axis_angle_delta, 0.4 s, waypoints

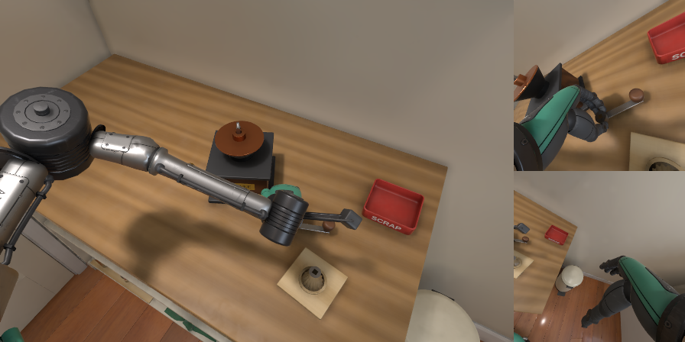R 441 -170 1131, 0 0 -100, 100 0 0, 96, tips 15 -12 123, 21 106 124, 4 106 125, -13 107 122, -28 104 102. L 539 200 850, 0 1 -100, -76 -65 0, 17, tips 15 -31 124, 25 -62 125, 7 -64 126, -10 -42 56, -22 -41 51. Base. Camera 270 3 1429, 43 46 -78, 70 -71 -3

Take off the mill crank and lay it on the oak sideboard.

right position: 0.0 0.0 0.0
left position: 0.0 0.0 -1.6; rotation: -0.72 -0.69 -0.07 0.2; gripper: 0.2; thumb: 0.3 -2.8 -1.1; index: -0.3 1.3 -0.5; middle: -0.1 1.5 -0.6; ring: 0.0 0.0 0.0; little: 0.0 0.0 0.0
base: 0.0 0.0 0.0
